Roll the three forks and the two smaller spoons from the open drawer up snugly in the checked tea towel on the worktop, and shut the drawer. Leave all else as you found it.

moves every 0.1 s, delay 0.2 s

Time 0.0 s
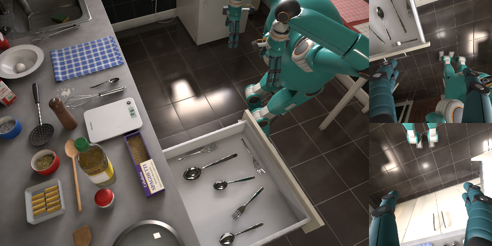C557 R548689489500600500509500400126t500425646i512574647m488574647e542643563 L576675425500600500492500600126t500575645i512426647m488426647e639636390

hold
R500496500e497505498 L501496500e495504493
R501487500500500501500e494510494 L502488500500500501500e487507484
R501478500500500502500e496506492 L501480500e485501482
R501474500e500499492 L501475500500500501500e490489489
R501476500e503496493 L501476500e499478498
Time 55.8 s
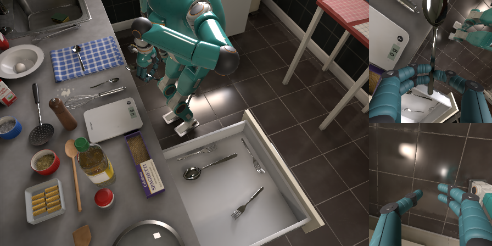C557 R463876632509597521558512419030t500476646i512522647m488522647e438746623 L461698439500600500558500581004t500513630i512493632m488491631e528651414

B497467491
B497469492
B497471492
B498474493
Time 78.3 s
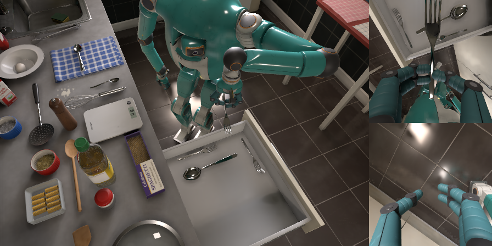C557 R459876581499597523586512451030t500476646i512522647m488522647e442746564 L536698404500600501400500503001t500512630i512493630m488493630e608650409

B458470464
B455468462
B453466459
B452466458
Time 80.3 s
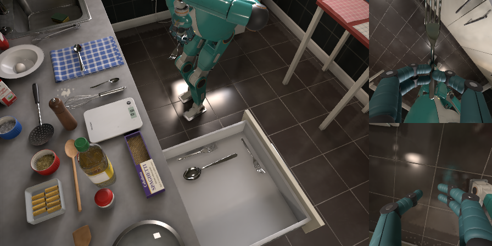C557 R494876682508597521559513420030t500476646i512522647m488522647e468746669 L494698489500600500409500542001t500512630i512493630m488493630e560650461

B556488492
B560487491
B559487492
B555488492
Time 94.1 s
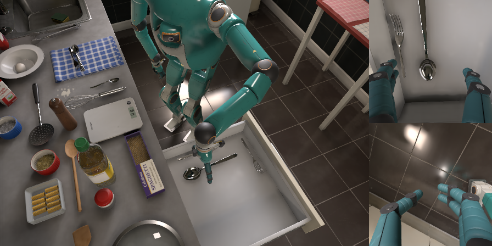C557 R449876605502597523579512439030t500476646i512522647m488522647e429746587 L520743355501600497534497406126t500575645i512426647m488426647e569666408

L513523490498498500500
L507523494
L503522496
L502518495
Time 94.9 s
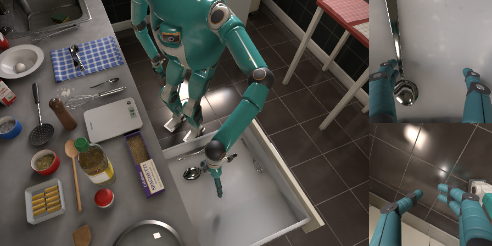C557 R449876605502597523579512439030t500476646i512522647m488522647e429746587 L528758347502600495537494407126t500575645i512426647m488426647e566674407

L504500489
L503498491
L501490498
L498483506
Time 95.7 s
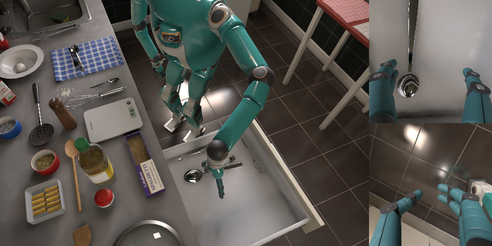C557 R449876605502597523579512439030t500476646i512522647m488522647e429746587 L527751348502600494537494407126t500575645i512426647m488425647e568670408

L486501533
L487502531
L490506523
L494510515
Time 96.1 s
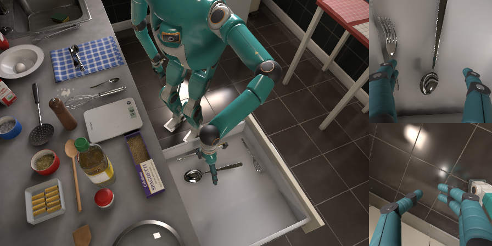C557 R449876605502597523579512439030t500476646i512522647m488522647e429746587 L521751362502600494537494407126t500575645i512426647m488425647e573667410

L497513507
L499513502
L500509500
hold
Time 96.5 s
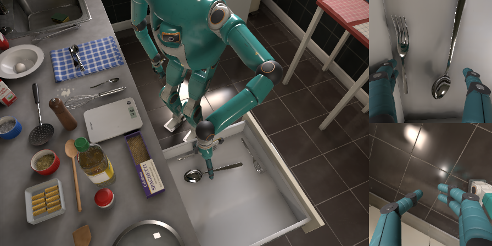C557 R449876605502597523579512439030t500476646i512522647m488522647e429746587 L520756366502600495537494407126t500575645i512426647m488425647e573669410

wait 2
L500501500
L500503500
L500505500
L500505500
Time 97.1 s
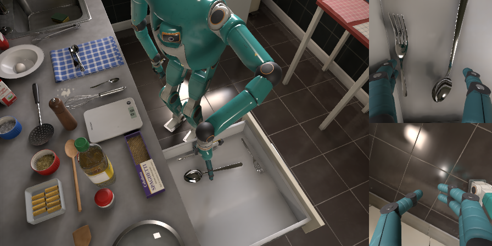C557 R449876605502597523579512439030t500476646i512522647m488522647e429746587 L520757366502600495537495407126t500575645i512426647m488425647e573670410

L500504500
L500504500
L500505500
L500505500e498499499
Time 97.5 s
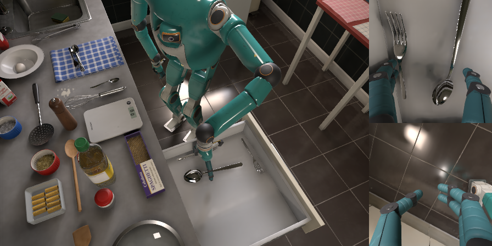C557 R449876605502597523579512439030t500476646i512522647m488522647e429746587 L520759366502600495537495407126t500575645i512426647m488425647e572671410

L501505500
L501505500m500501500
R500500500 L500500500i500501500
hold
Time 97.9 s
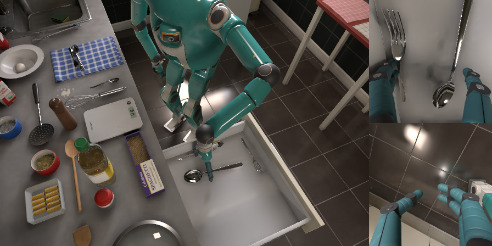C557 R449876605502597523579512439030t500476646i512522647m488522647e429746587 L520761366502600495537495407126t500575645i512425646m488425646e572671409

hold
hold
hold
Lm500502500
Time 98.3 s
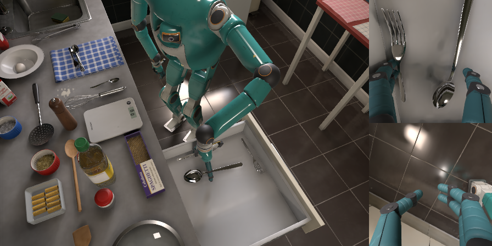C557 R449876605502597523579512439030t500476646i512522647m488522647e429746588 L520761366502600495537495407126t500576645i512426646m488426646e572671409

L501500500
L504500497m500502501
L508500493m500501501
L510500491
L510500490
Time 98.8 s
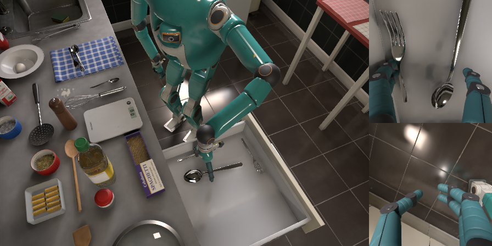C557 R449876605502597523579512439030t500476646i512522647m488522647e429746588 L521760365502600495537495407126t500576645i512426646m488426647e572670410

L510500490
L510500490m500501500
L510499491
L509499491
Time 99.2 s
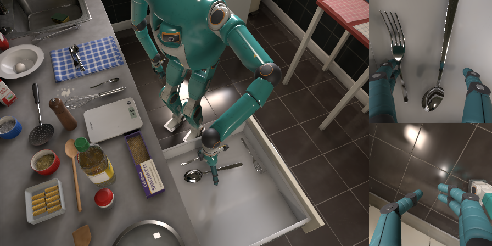C557 R449876605502597523579512439030t500476646i512522647m488522647e429746587 L526760360502600495537495407126t500576645i512426646m488427647e573671410

L509500491m500499500
L509499492t500496500i500504500m500503500
L506491495t500489500i500511500m500510500
L502482499t500496502i500503501m500503501
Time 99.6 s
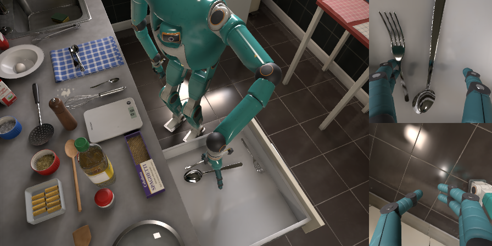C557 R449876605502597523579512439030t500476646i512522647m488522647e429746587 L530760357502600495537495407126t500575645i512427646m488427647e573671410

L496478504t500499500i500501500m500500499
L492479506t500493500i500507500m500506500
L488483508501501500500t500490499i500511499m500510499
L487487510502502501500t500490499i500511499m500511499
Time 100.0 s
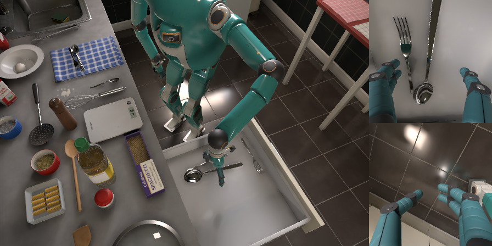C557 R449876605502597523579512439030t500476646i512522647m488522647e429746587 L529752358502600495537494407117t500568646i512434647m488433647e575667411

L485490511502502501500t500492499i500511499m500510499
L484491511t500494500i500512500m500512500
L484491511502501500500t500495500i500513498m500513499
L484491511502502501500t500494500i500513492m500513494
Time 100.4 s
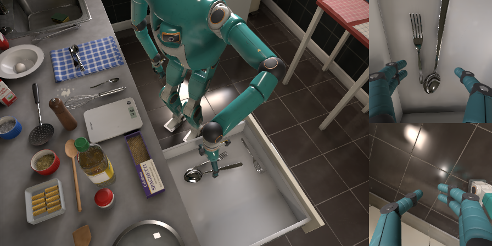C557 R449876605502597523579512439030t500476646i512522647m488522647e429746588 L522747363501600497535497406091t500556645i512449646m488448646e574665411

L485491511t500492500i500513487m500513489
L487492510501501500500t500491499i500512487m500513486
L491495506t500491496i500511492m500511490
L497499502501500500500t500491491i500511496m500510494
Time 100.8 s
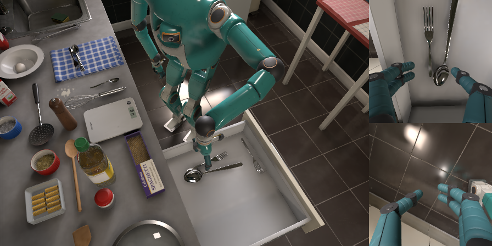C557 R449876605502597523579512439030t500476646i512522647m488522647e429746588 L515742368500600499532499405062t500546645i512468633m488468634e573664410

Lt500490488i500509499m500509498
Lt500488488m500506499
Lt500490492
Lt500492496
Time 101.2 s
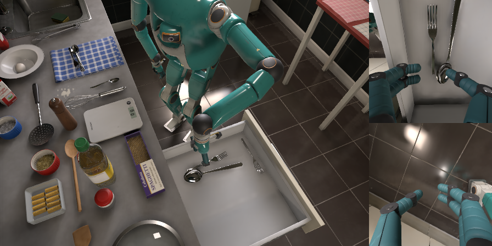C557 R449876605502597523579512439030t500476646i512522647m488522647e429746588 L515742368500600500533499405041t500534633i512477631m488476631e573664410

Lt500494499m500501500
Lt500495500
Lt500496500
hold
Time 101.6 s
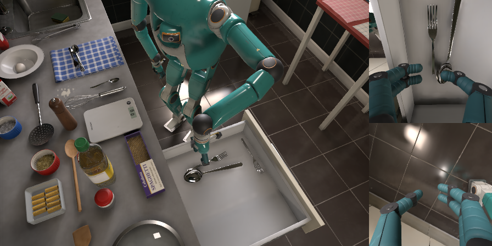C557 R449876605502597523579512439030t500476646i512522647m488522647e429746587 L515742368500600500533499405030t500525629i512478631m488478630e573664410

hold
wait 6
L506507493500501500500
L512516485500502500500
L516522480501502500500
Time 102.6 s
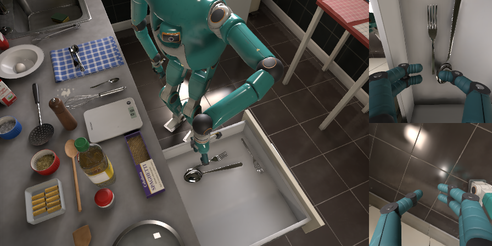C557 R449876605502597523579512439030t500476646i512522647m488522647e429746587 L515743368500600499532499405028t500523629i512478631m488478630e573665410

L517523479501502500500
L514521483500502500500
L509520489
L505518494499501500500
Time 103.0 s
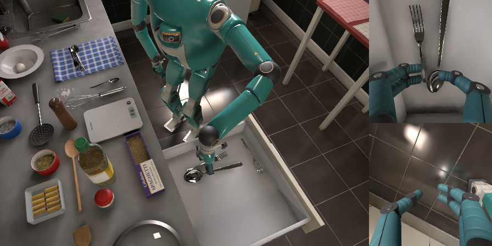C557 R449876605502597523579512439030t500476646i512522647m488522647e429746587 L523753358500600501529501404028t500523629i512478631m488478630e570670409

L502517497
L501516499e495505498
L500515500
hold
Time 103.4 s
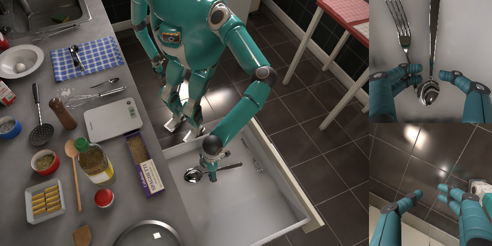C557 R449876605502597523579512439030t500476646i512522647m488522647e429746587 L524760356500600500529500404028t500523629i512478631m488478630e569674408

L500503500
L500500500
Lt500497500i500505500m500504500
Lt500496500m500505500
